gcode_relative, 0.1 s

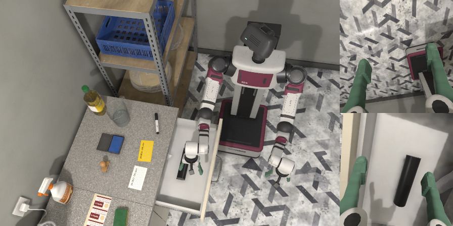R 643 -252 162, 26 0 -96, -1 -100 -1, 100. L 562 212 95, 0 0 -100, 0 -100 0, 100. Camera 1061 -80 1742, -41 -21 -89, -24 96 -11

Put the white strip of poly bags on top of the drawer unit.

T1 G91 G1 X-0.1 Y0.7 Z-1.9
T2 G91 G1 X0.2 Y2.1 Z-0.9
